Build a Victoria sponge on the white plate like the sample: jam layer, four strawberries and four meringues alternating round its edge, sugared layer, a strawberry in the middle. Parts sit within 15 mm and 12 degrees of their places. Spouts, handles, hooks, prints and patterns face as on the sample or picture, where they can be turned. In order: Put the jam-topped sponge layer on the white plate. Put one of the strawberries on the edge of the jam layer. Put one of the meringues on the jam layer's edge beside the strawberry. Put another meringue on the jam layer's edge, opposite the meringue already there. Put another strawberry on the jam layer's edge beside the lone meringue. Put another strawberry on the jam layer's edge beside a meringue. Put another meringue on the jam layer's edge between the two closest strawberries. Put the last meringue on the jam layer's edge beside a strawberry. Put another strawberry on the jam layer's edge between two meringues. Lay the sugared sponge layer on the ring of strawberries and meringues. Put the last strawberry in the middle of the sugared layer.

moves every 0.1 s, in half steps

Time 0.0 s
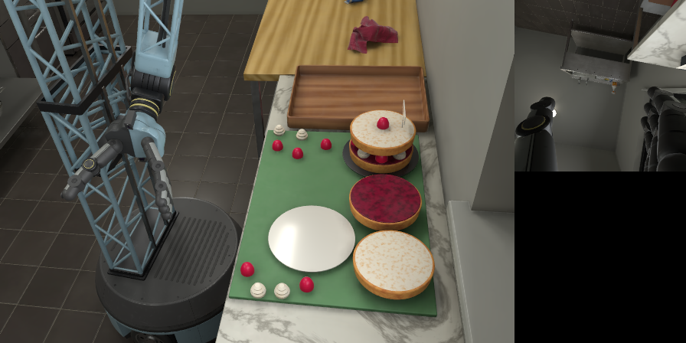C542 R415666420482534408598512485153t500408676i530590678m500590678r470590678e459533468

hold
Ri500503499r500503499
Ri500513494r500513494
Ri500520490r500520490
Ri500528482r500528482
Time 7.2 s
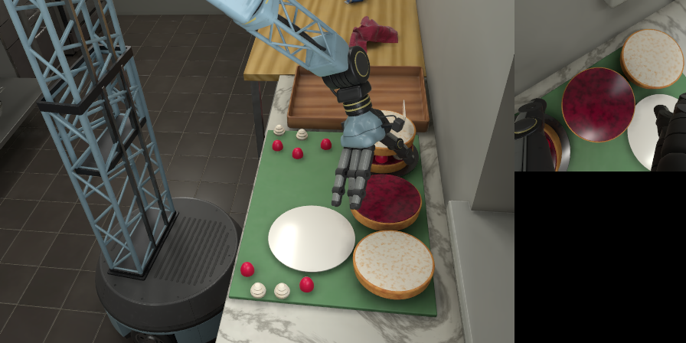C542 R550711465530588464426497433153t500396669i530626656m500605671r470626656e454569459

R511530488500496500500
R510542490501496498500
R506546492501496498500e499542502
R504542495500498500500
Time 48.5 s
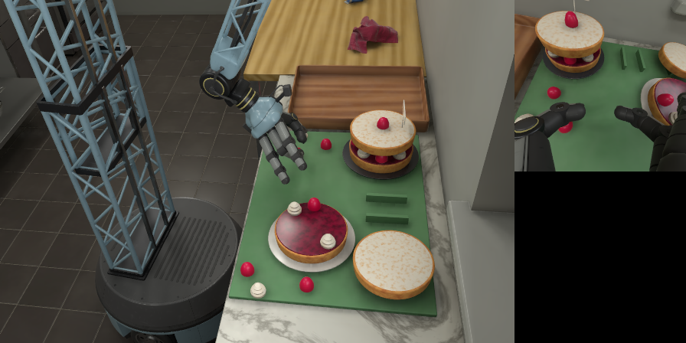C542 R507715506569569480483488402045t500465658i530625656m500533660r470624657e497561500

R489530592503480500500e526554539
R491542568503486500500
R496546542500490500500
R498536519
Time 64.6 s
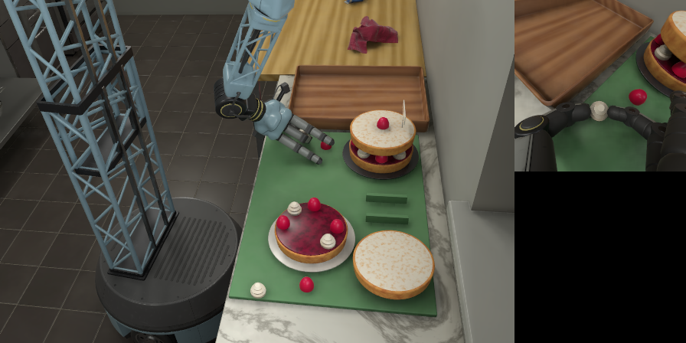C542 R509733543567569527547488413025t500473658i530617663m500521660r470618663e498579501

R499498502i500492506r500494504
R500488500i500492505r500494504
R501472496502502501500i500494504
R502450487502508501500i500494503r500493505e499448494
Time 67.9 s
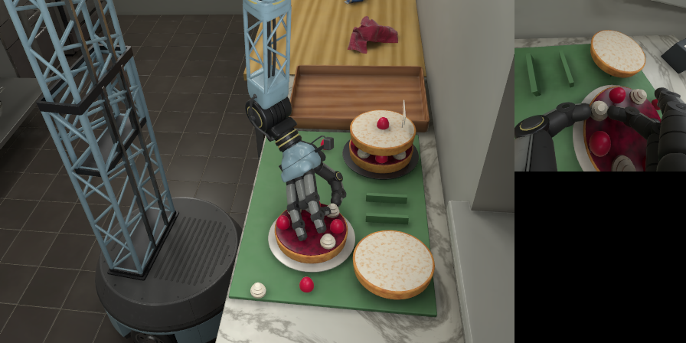C542 R520722456548568445442477422025t500473658i530600674m500521660r470600674e484561483

R500502500t500498500m500502500
R500498500t500498500m500502500
R497486498t500495500i500507496m500506500r500507496
R493472492t500492500i500516490m500509500r500514491
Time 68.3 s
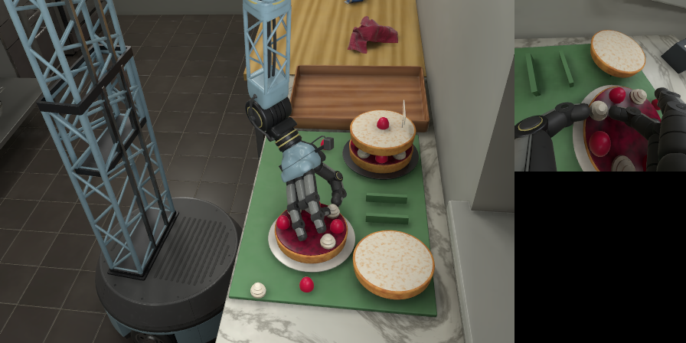C542 R520722456548568445442477422030t500471658i530601674m500524660r470601673e484560483

R478460479501504498500i500516490m500509500r500516490
R462456464501508498500t500496500i500516489r500514491
R446462445502510497500i500511492r500510493
R435476434502514497500i500507494r500508494
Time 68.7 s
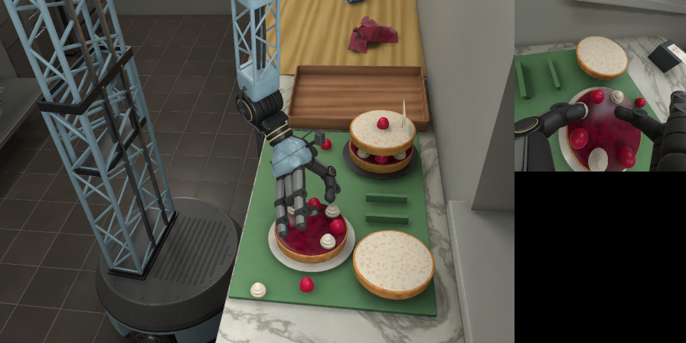C542 R513713449546568443438479424045t500465658i530621661m500533660r470619662e478551478

R429486427504516495500i500504497e448484456
R428494429505518496500i500503497r500503497
R428498429504518495500i500503497r500501499
R427502428504518495500r500501499
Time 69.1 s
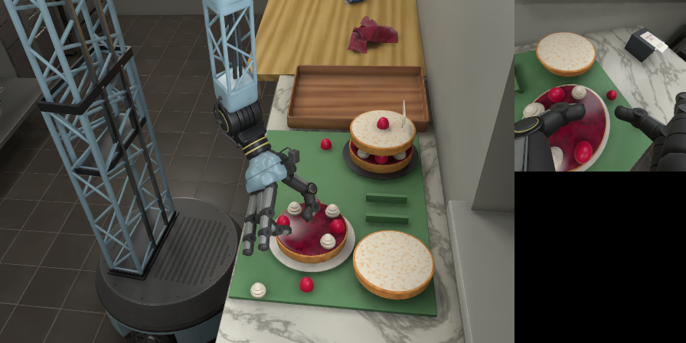C542 R497711433541568439428483432045t500465658i530624658m500533660r470624658e466549469

R428508426504518495500
R430514427502518497500
R434530435502518497500
R442544444504514498500
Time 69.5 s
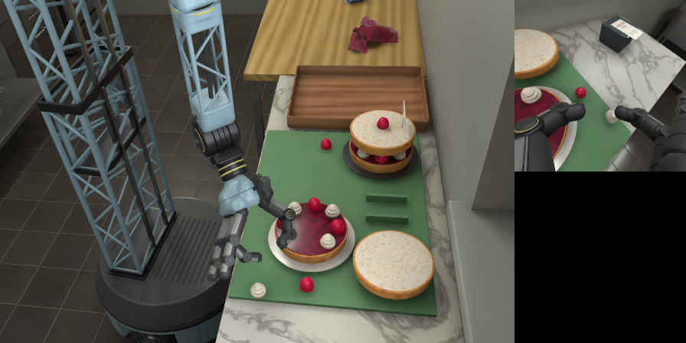C542 R482715418535568436420487442045t500465658i530625657m500533660r470625657e454552460

R462554461504510498500
R478554479501506498500e488556489
R492538494e501540498
R500518500500502500500e506520502
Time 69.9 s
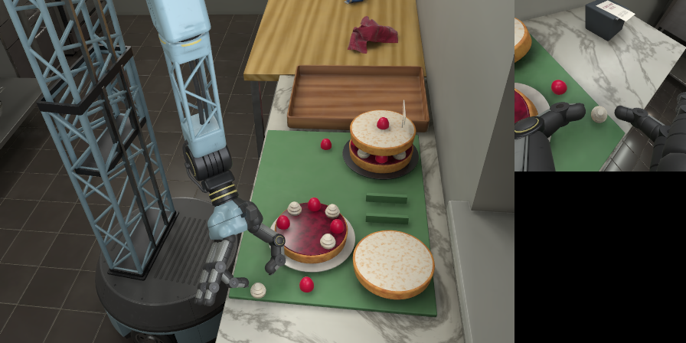C542 R476725412533569435417489446045t500465658i530625657m500533660r470625657e450562457

hold
R500500500
hold
hold
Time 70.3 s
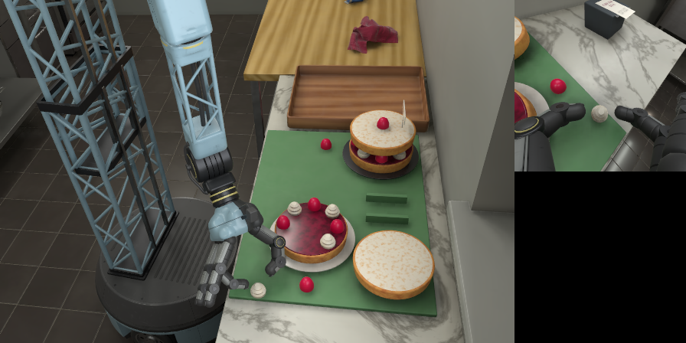C542 R476726412532569435416489447045t500465658i530625657m500533660r470625657e450563457

hold
hold
R497512498t500502500m500496500
R495526494t500503500m500495500
R496532495m500495500
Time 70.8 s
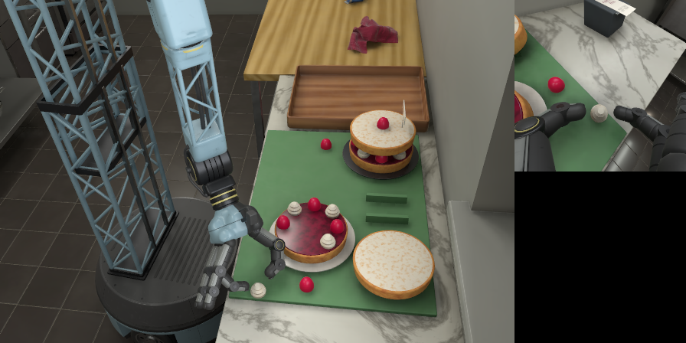C542 R475729411532569435416489446042t500466658i530625657m500530660r470625657e450566457

R498528499t500505500m500495500
R499520502t500505500m500495500
R499512502t500505500m500495500
Rt500504500m500495500
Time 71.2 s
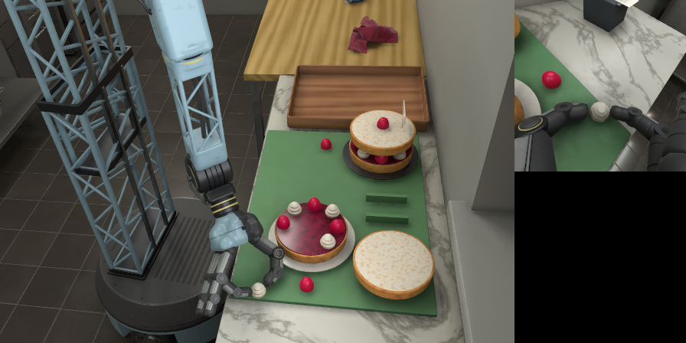C542 R475733411532569435416489446032t500470658i530625657m500525660r470625657e449570457

Rt500503500m500495500
Rt500503500m500495500
R500500500t500499499m500499499
Rt500501498i500498502m500497498r500498502
